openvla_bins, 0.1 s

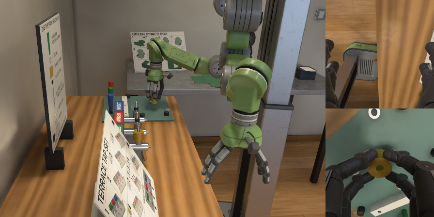R -40 -58 1597, -4 92 39, -43 34 -84, 7, tips 20 -10 145, 18 12 145, -18 15 146, -18 -16 146. L 183 167 803, -4 92 39, -100 -1 -8, 126, tips 18 74 147, 18 -74 147, -18 -74 147, -18 74 147. Base. Camera 648, 4 -92 -39

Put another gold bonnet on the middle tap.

129 127 118 129 102 117 0 128 128 128 128 128 128 128 128 128 128 128 128 128 128 128 128 128 128 255 128 128 128 128 128 128 128 128 128 128 128 128 128 128 128
